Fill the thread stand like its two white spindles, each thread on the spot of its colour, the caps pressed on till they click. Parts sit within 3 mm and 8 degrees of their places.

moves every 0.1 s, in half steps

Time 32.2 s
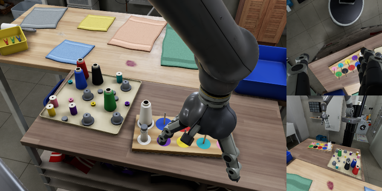C544 R536633338500600500424500565152t500408676i530590678m500590678r470590678e471495311

hold
B504500505
B514500519
B527501536
R502502508 B538502551
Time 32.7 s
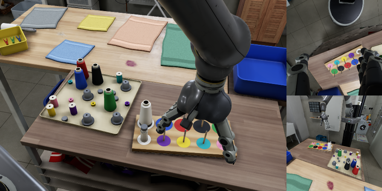C544 R535633352500600501420500559152t500408676i530590678m500590678r470590678e472495318

R500502508 B545502560
B547503562
B545503560
B539502551
B528501537
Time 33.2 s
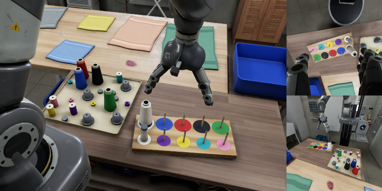C544 R528634395500600500409500541152t500408676i530590678m500590678r470590678e474495349

B515501521
R500498492
hold
hold
hold
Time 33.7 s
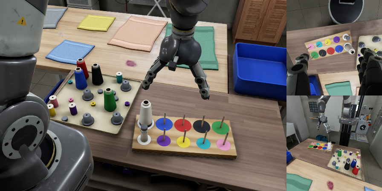C544 R527633398500600500408500539152t500408676i530590678m500590678r470590678e474495353

R500500502
hold
hold
hold
hold
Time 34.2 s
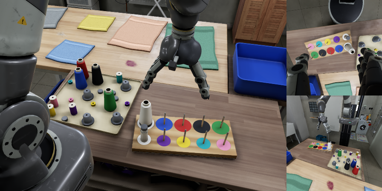C544 R527633399500600500408500539152t500408676i530590678m500590678r470590678e474495353

Ri500502499r500502499 B500500500
Ri500511495r500511495
Ri500517491r500517491
Ri500523487r500523487
Ri500521487r500521487
Ri500517487r500517487
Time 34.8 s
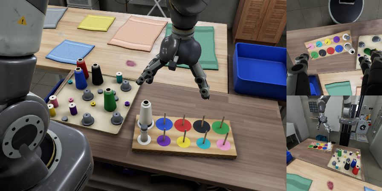C544 R527633399500600500408500539152t500407676i530615665m500590678r470615665e474495353

hold
hold
hold
R490488502t500508500m500492500
R479478505500502500500t500512500i500501500m500488500r500501500
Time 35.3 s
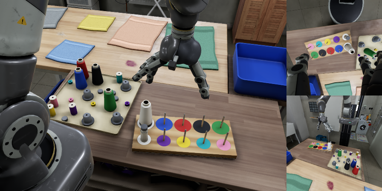C544 R526633399500600500408500539152t500410676i530624657m500588679r470624657e473494353

R451480512500504500500t500511499m500489499
R429492519500506500500t500509499m500490499
R412504525500506502500t500508500m500489500
R402514528500506502500t500507500m500488500
R401520526500506502500t500507500m500488500
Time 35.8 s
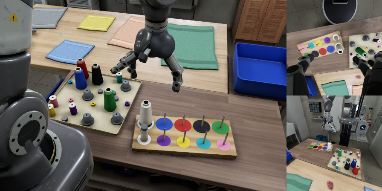C544 R507631404500600500410499543120t500425676i530625657m500568678r470625657e464491351

R401524526500508502500t500507500m500488500
R401526526500508502500t500507500m500488500
R403530525500506502500t500508499m500488500
R405532525500506502500t500509499m500488500
R405532525500506502500t500509500m500488500
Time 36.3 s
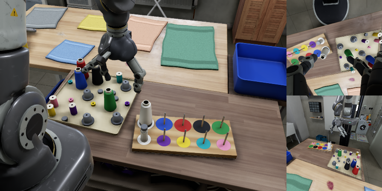C544 R480639411499600500413499550090t500436676i530625657m500549678r470625657e456492356

R403534525502506501500t500510500m500488500e462512532
R405536525502508501500t500510500m500488500
R405538525500508502500t500510500m500488500
R408538526500506502500t500510500m500495500
R407540524502506501500t500512500m500496500
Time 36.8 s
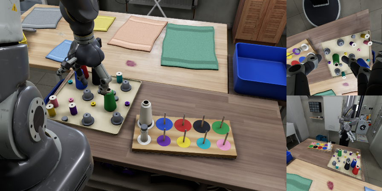C544 R453649418498600501417498556060t500449676i530625657m500533678r470625657e445497366

R407540524502506501500t500512500
R407542524502506501500t500512500
R409544524502506501500t500503500m500499500
R412546525500506502500t500505499i500498501m500489498r500498501
R411548524500506502500t500504500i500499500m500499500r500499500e442542534
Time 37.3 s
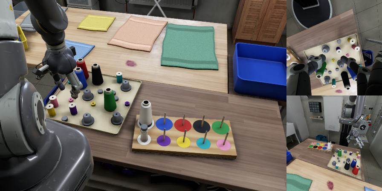C544 R428661425498600502421497561044t500461676i530624658m500529678r470624658e431506376

R413552523502506501500t500505500i500501499m500502500r500501499e440546533
R417556522502506501500t500501500m500504501e444548532
R430556517502504501500t500503500m500503500e454548530
R446552515502504501500i500504496m500501500e463546527
R467542508e478536522
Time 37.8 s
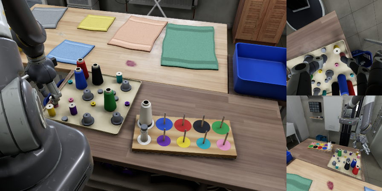C544 R408676430497600502424497565041t500466676i530622659m500530678r470625657e416519385

R484530504e492524516
R496516501i500504496e500512508
R500504500i500503497e503502503
Re502500501
hold
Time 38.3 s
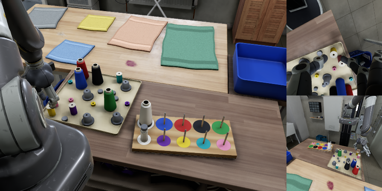C544 R405681431497600503424496565040t500467676i530621660m500530678r470625657e415522387

R502502500
R502508500i500503497
R502516500
R500526500
R500534500i500503497
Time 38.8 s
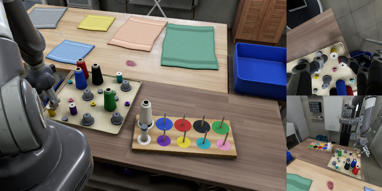C544 R405684431497600503424496565040t500467676i530620662m500530678r470625657e415525389

R500532500
R500526500t500504500i500506495m500496500
R500518500t500505500
R500510500m500496500
R500504500t500505500m500496500
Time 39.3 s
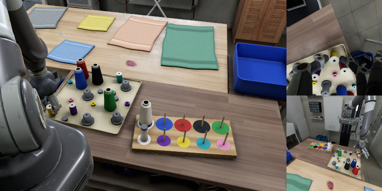C544 R405691431497600503424496565032t500471676i530623658m500527678r470625657e414530392

Rt500505500m500496500
Ri500501499m500496500
Rt500499500m500499500
Rt500503499i500499500m500494498r500498502
Rt500508498i500497503m500488496r500493506
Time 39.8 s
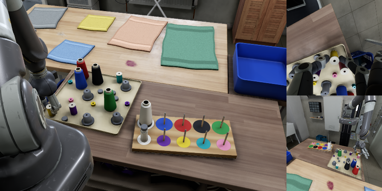C544 R405691431497600503424496565026t500474676i530622659m500524678r470625657e415530392

Rt500512496i500493505m500483494r500493506
Ri500492506r500492506
R500496500t500512496i500492506m500484494r500492506
R502484500i500492505r500492506
R508468498i500492505r500492505
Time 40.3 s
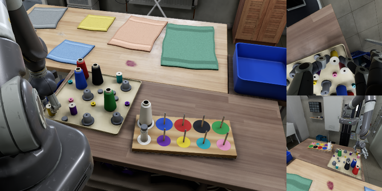C544 R406690431497600503424496565023t500476675i530611668m500522677r470613667e415529392

R523448492i500492505m500483494r500492505
R542434488500502500500i500492505r500492505
R564430483498504500500i500493504r500492505
R579434477498504500500
R588444475498504500500e558448466
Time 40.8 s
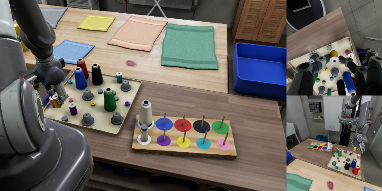C544 R419673427497600503426495567023t500476675i530600675m500522677r470601674e425514384

R592452474500504500500e556454466
R596458473500504500500i500498501r500499500
R600462472498506500500
R602468471498506499500r500498500
R600472472500504498500r500497501
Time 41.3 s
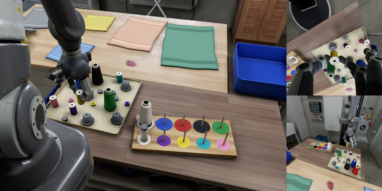C544 R446661420496600503429495570023t500476675i530598675m500522677r470598675e443503375

R600474470500504498500i500499500r500496501
R602476469498504500500
R604480471498506500500
R604482471i500498501
R604486471500504498500e542494479
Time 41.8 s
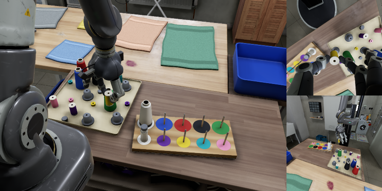C544 R474655412496600503432495573023t500476675i530596676m500522677r470594676e459498367

R604488471500506498500
R604490471500506500500
R606492470500506500500
R606496468
R604500471500504498500
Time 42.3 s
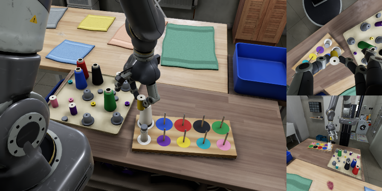C544 R503653403496600504435495576023t500476675i530595677m500522677r470594676e473499361

R604504471500506498500
R604510471500506498500
R604518469500504498500e554526501
R598526472500504500500e557532505
R579534479500504500500
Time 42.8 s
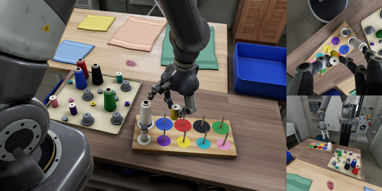C544 R531657395497600503438495579023t500476675i530595677m500522677r470594676e489505360

R558540484500504498500
R533536490
R512528497
R502514500
hold
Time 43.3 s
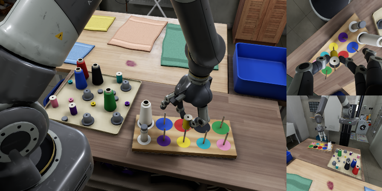C544 R539665393497600503440496580023t500476675i530595677m500522677r470594676e497512362

R500500500
R500500500
hold
R500508500
R500518500
R500516500
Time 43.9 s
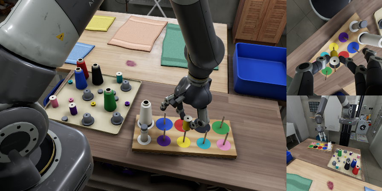C544 R539667393497600503440496580023t500476675i530595677m500522677r470594676e498513363

R500510500
R498510499
R498514500
R500524500
R500534500
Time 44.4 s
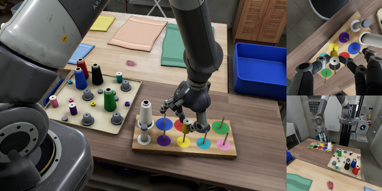C544 R539671393498600503440496580023t500476675i530595677m500522677r470594676e500516364

R500546500
R500550500
R500548500
R500542500
R500530498
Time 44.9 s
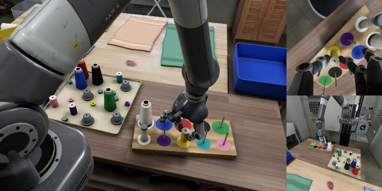C544 R539684393497600503440496580023t500476675i530595677m500522677r470594676e506525367

R500518500
R500508500
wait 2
Rt500508497m500488496
Rt500503499m500496499
Rt500499500m500501500
Rt500498500m500502500
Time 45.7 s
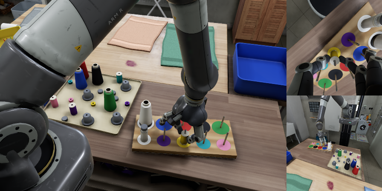C544 R539686393497600503440496580027t500475675i530595677m500524678r470594676e507527368

Rt500498500
hold
R500498500t500496500i500504498m500503500r500504498
R500484500t500494500i500516491m500505500r500514493
R498466500i500520488r500522487
R492442502i500519487m500503500r500520488
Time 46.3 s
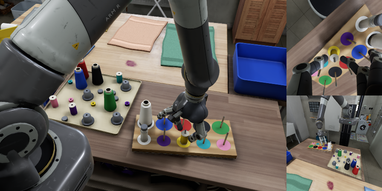C544 R539681393498600503440496580037t500469676i530611667m500529678r470611667e506524367

R483426504i500514489r500512492
R464418513500502500500i500510492r500508494e438438490
R443422520r500506495e427440497
R425436529499504502500i500503498r500505496e426448501
R415454533499506502500i500502499
